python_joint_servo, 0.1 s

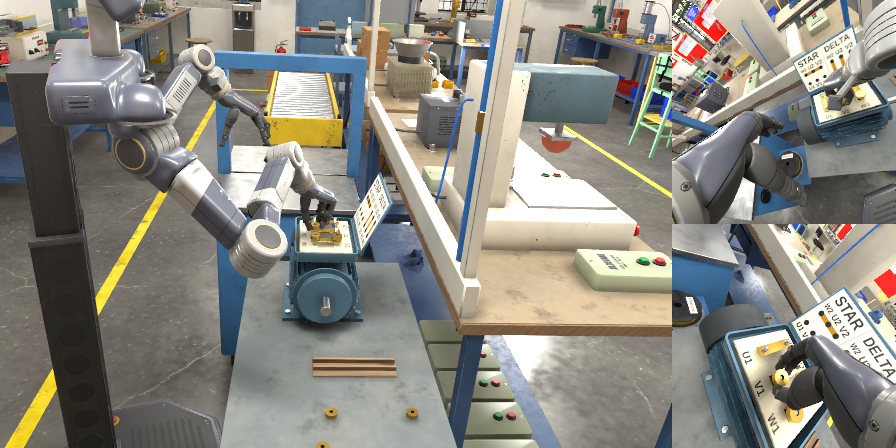R joints 38 56 -80 105 36 -78 40, 496 -77 996, -2 1 -100, 95 32 -1, 19, tips 14 30 124, 24 64 126, 6 64 125, -10 42 56, -22 42 51. L joints -88 81 51 130 -85 -97 -36, 351 88 1182, 0 0 -100, -100 0 0, 96, tips 15 12 123, 21 -106 124, 4 -106 125, -13 -107 122, -28 -104 102. Torso joints 659. Base. Camera 10 -1350 1631, 36 83 -42, 93 -37 5
right.servo_j([0.670, 0.977, -1.394, 1.835, 0.620, -1.364, 0.692])
right.gripper.move(0.019)
right.move_thumb(0.014, 0.030, 0.124)
right.move_index(0.024, 0.064, 0.126)
right.move_middle(0.006, 0.064, 0.125)
right.move_ring(-0.010, 0.042, 0.056)
right.move_little(-0.022, 0.042, 0.051)
left.servo_j([-1.544, 1.420, 0.883, 2.268, -1.489, -1.685, -0.620])
left.gripper.move(0.096)
left.move_thumb(0.015, 0.012, 0.123)
left.move_index(0.021, -0.106, 0.124)
left.move_middle(0.004, -0.106, 0.125)
left.move_ring(-0.013, -0.107, 0.122)
left.move_little(-0.028, -0.104, 0.102)
torso.move(0.659)
base.move(0.000, 0.000, 0.000)

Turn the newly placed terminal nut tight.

right.servo_j([0.464, 0.938, -1.340, 1.801, 0.353, -1.693, 1.199])
right.gripper.move(0.004)
right.move_thumb(0.017, 0.035, 0.123)
right.move_index(0.023, 0.059, 0.124)
right.move_middle(0.006, 0.062, 0.124)
right.move_ring(-0.010, 0.043, 0.056)
right.move_little(-0.021, 0.042, 0.051)
left.servo_j([-1.544, 1.419, 0.886, 2.269, -1.486, -1.684, -0.621])
